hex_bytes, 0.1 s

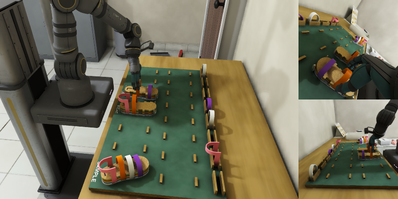R -41 570 858, 13 99 -1, -10 0 -100, 58, tips 13 4 105, 17 75 106, 3 75 106. Base. Camera 650, 1 61 79, 100 -1 0

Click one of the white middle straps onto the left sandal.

8058007DA800800800436800800800800800800800800800800800800
